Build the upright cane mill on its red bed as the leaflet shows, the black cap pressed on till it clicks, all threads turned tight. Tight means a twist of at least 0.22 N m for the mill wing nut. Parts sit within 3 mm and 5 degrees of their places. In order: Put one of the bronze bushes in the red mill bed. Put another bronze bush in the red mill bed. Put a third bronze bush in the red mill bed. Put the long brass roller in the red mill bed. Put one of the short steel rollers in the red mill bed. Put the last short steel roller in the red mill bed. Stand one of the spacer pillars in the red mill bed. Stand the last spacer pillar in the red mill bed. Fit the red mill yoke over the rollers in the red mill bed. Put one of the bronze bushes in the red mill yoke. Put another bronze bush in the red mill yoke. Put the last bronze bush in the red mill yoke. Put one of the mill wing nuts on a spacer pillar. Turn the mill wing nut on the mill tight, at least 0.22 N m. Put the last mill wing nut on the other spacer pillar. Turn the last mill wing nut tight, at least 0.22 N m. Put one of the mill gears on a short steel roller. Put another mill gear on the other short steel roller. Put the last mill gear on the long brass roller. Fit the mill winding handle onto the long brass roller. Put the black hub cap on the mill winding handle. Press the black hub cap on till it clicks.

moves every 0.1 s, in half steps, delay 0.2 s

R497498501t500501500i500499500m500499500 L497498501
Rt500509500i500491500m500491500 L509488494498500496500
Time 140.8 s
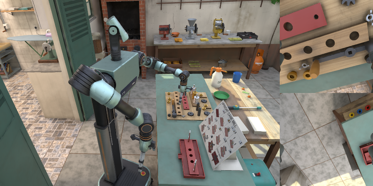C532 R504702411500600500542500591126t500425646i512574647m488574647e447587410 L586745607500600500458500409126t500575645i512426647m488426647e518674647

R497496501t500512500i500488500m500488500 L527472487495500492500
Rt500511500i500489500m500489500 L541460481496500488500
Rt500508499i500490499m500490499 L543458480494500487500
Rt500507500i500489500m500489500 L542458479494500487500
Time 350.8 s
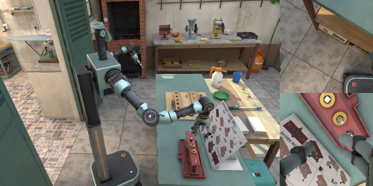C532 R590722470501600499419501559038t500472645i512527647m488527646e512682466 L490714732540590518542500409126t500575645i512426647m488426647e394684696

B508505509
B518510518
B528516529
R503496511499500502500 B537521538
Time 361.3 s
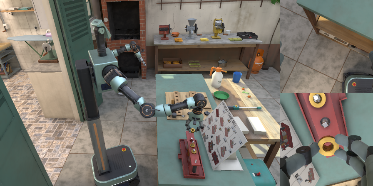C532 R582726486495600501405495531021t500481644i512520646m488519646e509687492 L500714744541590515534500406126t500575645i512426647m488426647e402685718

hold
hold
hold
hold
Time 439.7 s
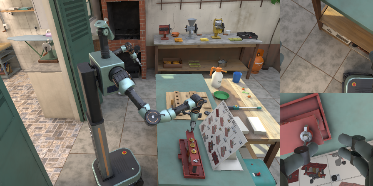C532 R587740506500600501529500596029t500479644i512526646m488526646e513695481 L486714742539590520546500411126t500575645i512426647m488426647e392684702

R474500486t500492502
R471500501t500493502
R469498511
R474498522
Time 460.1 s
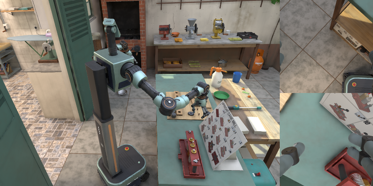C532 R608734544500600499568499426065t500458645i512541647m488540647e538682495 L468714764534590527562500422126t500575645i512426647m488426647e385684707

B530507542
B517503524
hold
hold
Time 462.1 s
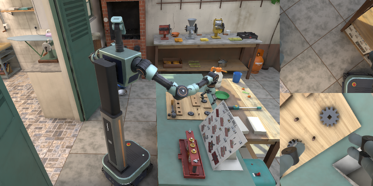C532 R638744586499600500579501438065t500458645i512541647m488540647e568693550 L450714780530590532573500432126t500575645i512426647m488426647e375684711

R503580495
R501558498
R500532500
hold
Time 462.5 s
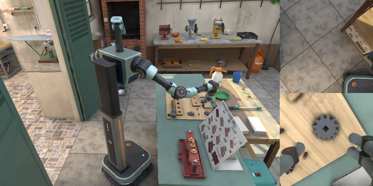C532 R640759585499600500578501438065t500458645i512541647m488540647e566697555 L450714780530590532573500432126t500575645i512426647m488426647e375684711

hold
hold
R505518508
R510536518
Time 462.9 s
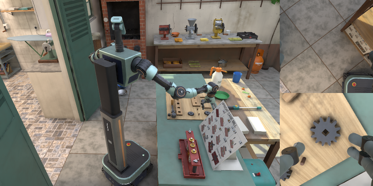C532 R640762586500600500578500438065t500458645i512541647m488540647e566698557 L450714780530590532573500432126t500575645i512426647m488426647e375684711

R507542516
R501532506
R498518499499500497500
hold
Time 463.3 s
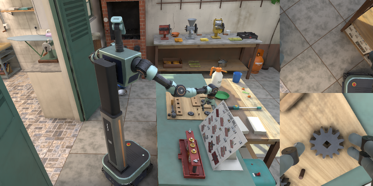C532 R642769588499600500578501438065t500458645i512541647m488540647e567698564 L450714780530590532573500432126t500575645i512426647m488426647e375684711

hold
Rt500504500i500496500m500496500
R498500499t500512500i500488500m500488500
Rt500512500i500488500
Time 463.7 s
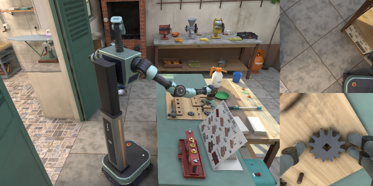C532 R642771588501600500578499438064t500459645i512540647m488540647e567698564 L450714780530590532573500432126t500575645i512426647m488426647e375684711

Rt500512500i500488500m500488500
Rt500503499i500498499m500498499
Rt500511497i500493498m500493498
Rt500519494i500488496m500487496
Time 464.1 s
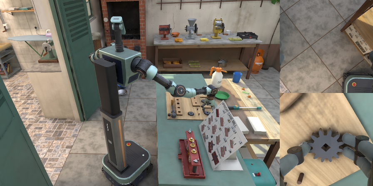C532 R642771589501600500578499438047t500467646i512531647m488532647e567698564 L450714780530590532573500432126t500575645i512426647m488426647e375684711

Rt500521493i500486496m500485496
Rt500522494i500484497m500481496
Rt500521494i500488498m500480496
hold
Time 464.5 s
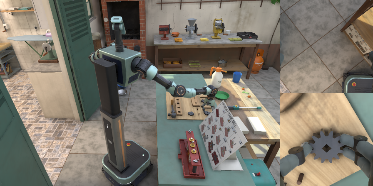C532 R642771588501600500578499438042t500470645i512527645m488532646e567698564 L450714780530590532573500432126t500575645i512426647m488426647e375684711

hold
R499470497500494500500
R498440496500484500500
R496404495500470500500
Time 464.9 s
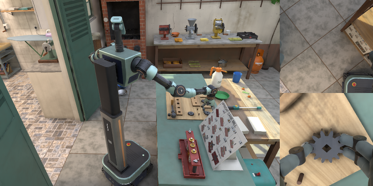C532 R641770588500600500579499439042t500471645i512527646m488533647e566699563 L450714780530590532573500432126t500575645i512426647m488426647e375684711

R490386494502460501500
R483374489502452501500
R475376484500450500500
R458386473500450500500
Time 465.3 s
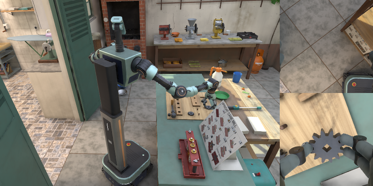C532 R641751588501600500590499457042t500471645i512527646m488533647e567696557 L450714780530590532573500432126t500575645i512426647m488426647e375684711

R444402465500454500500
R441438463500462500500i500488497m500479495
R446468469502472501500
R466488483501484503500
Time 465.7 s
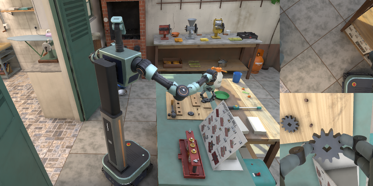C532 R631729581502600500600498493042t500471645i512527646m488533647e567683534 L450714780530590532573500432126t500575645i512426647m488426647e375684711

R485494493
hold
hold
B500500499
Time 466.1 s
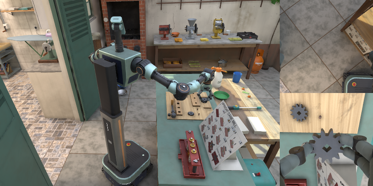C532 R626728580501600500600499500042t500471645i512527646m488533647e566676528 L450714780530590532573500432126t500575645i512426647m488426647e375684711

B497497493
B492492480
B485487464
B479483451
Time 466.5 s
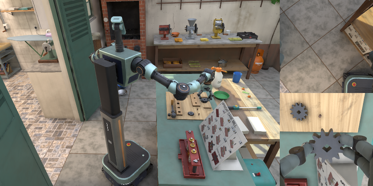C532 R626728575501600500600499498042t500471645i512527646m488533647e564676523 L454715779531590531572499430126t500575645i512426647m488426647e377684711

B473478440
B470475433
B467474426
B467474424
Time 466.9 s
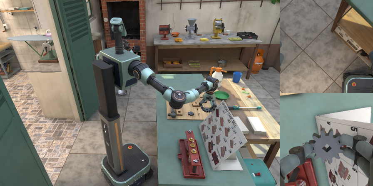C532 R618728531501600500598499481042t500471645i512527646m488533647e549676491 L483714761535590526559500419126t500575645i512426647m488426647e395683708

B467474424
B469475428
B472478436
B477481446
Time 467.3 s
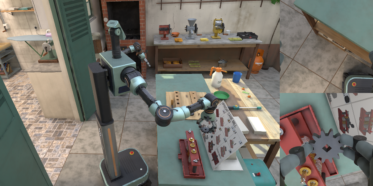C532 R601728484501600500593499463042t500471645i512527646m488533647e529676463 L512714736540590518543500410126t500575645i512426647m488426647e414684701

B482485457
B488489471
B494495485
hold
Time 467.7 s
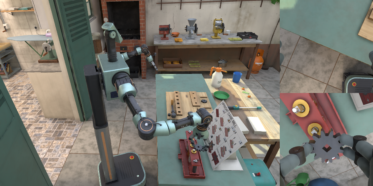C532 R580728449501600500586499449042t500471645i512527646m488533647e502677436 L531714711542590513528500404126t500575645i512426647m488426647e432684691

hold
hold
hold
hold
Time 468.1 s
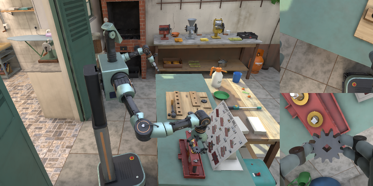C532 R580728449501600500586499448042t500471645i512527646m488533647e501677435 L533715712542590512528500404126t500575645i512426647m488426647e433684691

hold
hold
hold
hold
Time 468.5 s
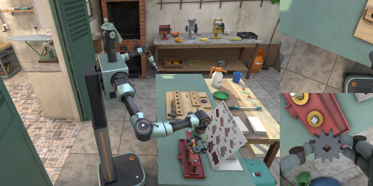C532 R579728448501600500586499448042t500471645i512527646m488533647e500676435 L532714711542590512528500404126t500575645i512426647m488426647e432684691

hold
R495500518
R494504539
R493518548499500497500
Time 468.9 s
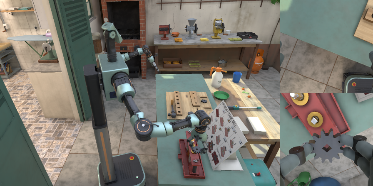C532 R579728448501600500585499448042t500471645i512527646m488533647e500676435 L532714711542590512528500404126t500575645i512426647m488426647e432684691

R496530545
R495534527
R496526510498500499500
Rm500478494
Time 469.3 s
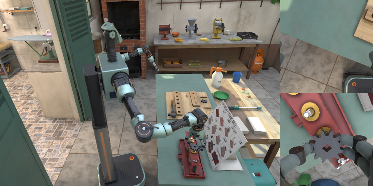C532 R579734458502600499586498448042t500471645i512527646m488533647e501685439 L532714711542590512528500404126t500575645i512426647m488426647e432684691

R497504498
hold
hold
hold
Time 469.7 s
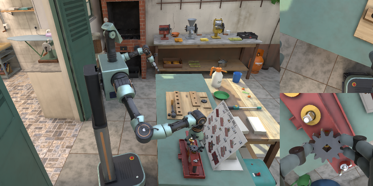C532 R579736458502600498586498448042t500471645i512527646m488533647e500686440 L532714711542590512528500404126t500575645i512426647m488426647e432684691

R498500499
R498504499
R498506499
R497506501
R497506501
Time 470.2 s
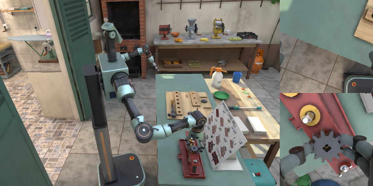C532 R579737458502600498586498448042t500471645i512527646m488532647e500687440 L532714711542590512528500404126t500575645i512426647m488426647e432684691

R497506501
R497508501501496498500
R497508501501494498500
R498506499500494500500
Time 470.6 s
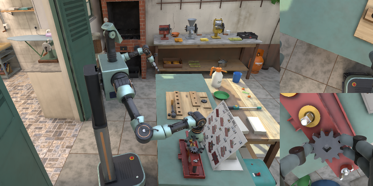C532 R579739458502600499586498448042t500471645i512527646m488532647e500688441 L532714711542590512528500404126t500575645i512426647m488426647e432684691

R498506499500494500500
hold
hold
hold
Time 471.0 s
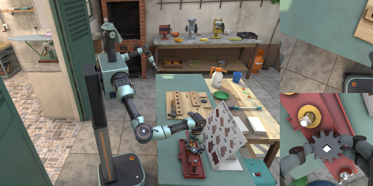C532 R579741458502600499588497452042t500471645i512527646m488532647e500689441 L532714711542590512528500404126t500575645i512426647m488426647e432684691

Rt500515496i500491498m500483496
Rt500505499i500497499m500494499
Rt500499500i500501500m500501500
Rt500498500i500502500m500502500
Rt500497500i500503500m500503500
Rt500496500i500504500m500504500
Rt500493500i500509500m500506500
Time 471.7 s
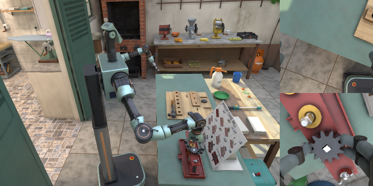C532 R579741458502600499588497452046t500468645i512528646m488535647e500689441 L532714711542590512528500404126t500575645i512426647m488426647e432684691

Rm500503500
Rm500501500
Rt500499501i500502501m500499500
R497496501t500497501i500504501m500502500
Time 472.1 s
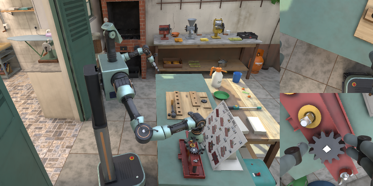C532 R579741458502600499588497452059t500462645i512536646m488539647e500689441 L532714711542590512528500404126t500575645i512426647m488426647e432684691

R497476498500492500500m500502500
R498452496501482503500
R497438482501456503500
R496442469501436503500
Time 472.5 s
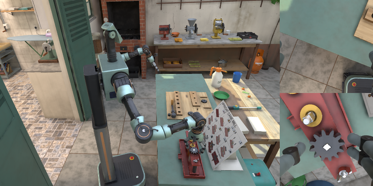C532 R579736458502600499591498458064t500459646i512540647m488540647e501686440 L532714711542590512528500404126t500575645i512426647m488426647e432684691

R494460461501436503500
R493480462501452503500
R496494476501474503500
R498498492
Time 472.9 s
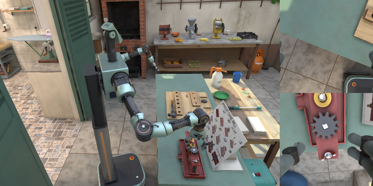C532 R578728452500600500600500494064t500459646i512540647m488540647e501679436 L532714711542590512528500404126t500575645i512426647m488426647e432684691

hold
hold
R496498500 B500501501
B504507510
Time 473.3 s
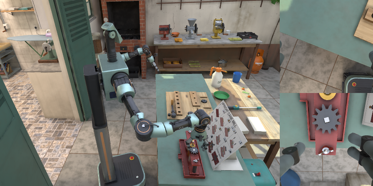C532 R579728450499600500600501502064t500459646i512540647m488540647e501677436 L532714711542590512528500404126t500575645i512426647m488426647e432684691

B509520526
B515534543
R499492516498500499500 B519545556
B522552566
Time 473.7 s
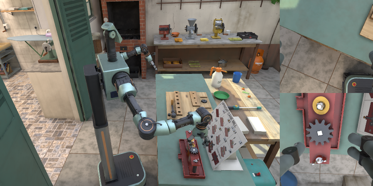C532 R586729465499600501600501508065t500459646i512540647m488540647e509677448 L523713722541590516534501406126t500575645i512426647m488426647e425684698

B522552567
B520548563
B516538550
B511526534
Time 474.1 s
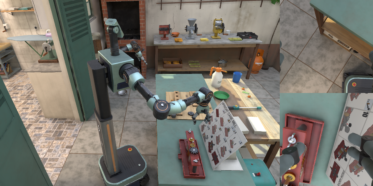C532 R603728522499600499596501527065t500459646i512540647m488540647e530676486 L492715763538590521551499414126t500575645i512426647m488426647e400684716

B506512518
B507505512
B517509523
B531519540
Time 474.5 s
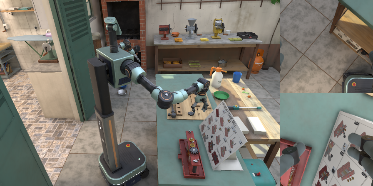C532 R605728540500600500594500534065t500459646i512540647m488540647e537676501 L478714773537590525557499418126t500575645i512426647m488426647e390684722

B542527555
B549533564
B551534567
B547532563
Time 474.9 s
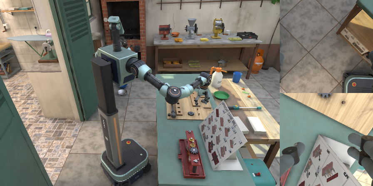C532 R619728581500600500588500547065t500459646i512540647m488540647e556677533 L460714793532590530568500427126t500575645i512426647m488426647e380684730

B538526553
B526517537
B512508518
hold
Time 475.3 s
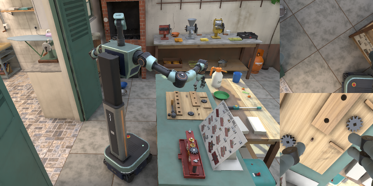C532 R626728628500600499581501559065t500459646i512540647m488540647e569676565 L437715815528590533578499438126t500575645i512426647m488426647e368683738

hold
hold
hold
hold
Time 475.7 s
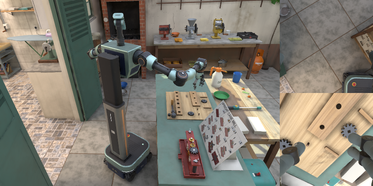C532 R626728630500600500580500560065t500459646i512540647m488540647e571676573 L434713813527590535579500439126t500575645i512426647m488426647e365683739

hold
hold
hold
hold
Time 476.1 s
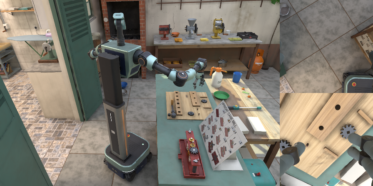C532 R626728632500600500580500560065t500459646i512540647m488540647e572676573 L434714815527590534579499439126t500575645i512426647m488426647e365684739

hold
R513516494
R529534492500502500500
R544554487500504500500
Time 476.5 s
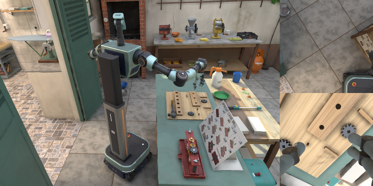C532 R627729630500600500580500561065t500459646i512540647m488540647e571677574 L434714814527590535579500439126t500575645i512426647m488426647e365684739

R554564482
R558570480501502498500
R557568481499504497500
R545554486
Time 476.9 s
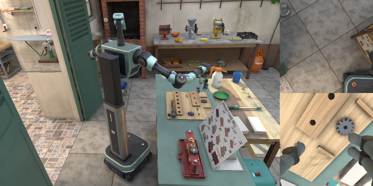C532 R637742628499600500581500559065t500459646i512540647m488540647e571688584 L434714815527590535579500439126t500575645i512426647m488426647e365684739

R531538491
R517520492
hold
hold
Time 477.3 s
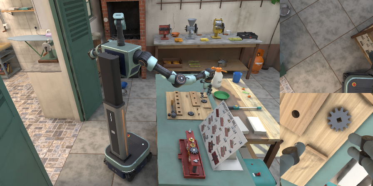C532 R645751626500600500582500558065t500459646i512540647m488540647e572691593 L434714815527590535579500439126t500575645i512426647m488426647e365684739

hold
R498498499 B501500501
B506500506
B513501512
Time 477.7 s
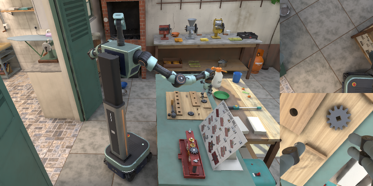C532 R645751625500600500582500558065t500459646i512540647m488540647e572691593 L434714814527590535579500439126t500575645i512426647m488426647e365684739

B516501514
B510501509
hold
hold
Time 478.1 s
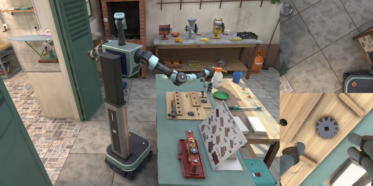C532 R648751637500600499580500560065t500459646i512540647m488540647e576691602 L431715819526590535581500442126t500575645i512426647m488426647e365684741

hold
hold
hold
hold
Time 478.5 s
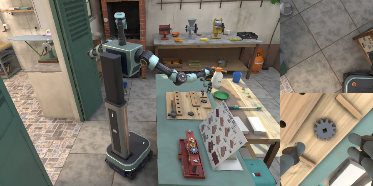C532 R647751635501600500580500560065t500459646i512540647m488540647e576691601 L430713817526590536581500442126t500575645i512426647m488426647e364683740

hold
hold
hold
hold
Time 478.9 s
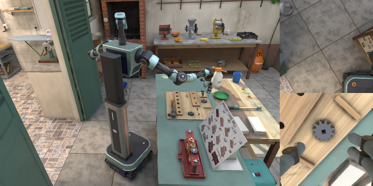C532 R648751636500600500580500560065t500459646i512540647m488540647e576691601 L431714819526590535581500442126t500575645i512426647m488426647e364684740

R494518494
R493540493500502500500
R493554496 L500500500
R498550496500502500500
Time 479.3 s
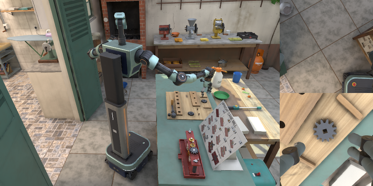C532 R647755635500600500580500560065t500459646i512540647m488540647e575693601 L431714818526590535581500442126t500575645i512426647m488426647e364684740

R497532498
R497510498
hold
hold
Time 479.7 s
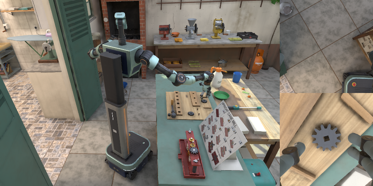C532 R647762635500600500581500559065t500459646i512540647m488540647e574695603 L431714818526590535581500442126t500575645i512426647m488426647e364684740

hold
hold
R501498498
hold
hold
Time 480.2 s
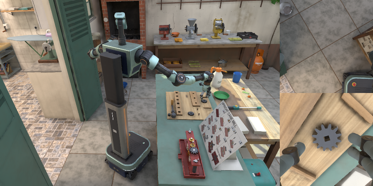C532 R647762635500600500581500559065t500459646i512540647m488540647e574695603 L431714818526590535581500442126t500575645i512426647m488426647e365684740

hold
R497518501
R497538501502500501500
R497544501
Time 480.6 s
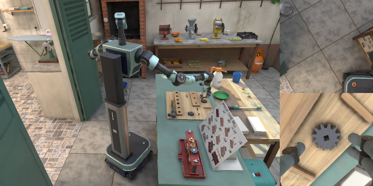C532 R647764635500600500581500559065t500459646i512540647m488540647e574695604 L431714818526590535581500442126t500575645i512426647m488426647e365684740

R498532499
R498518499
hold
Ri500501500
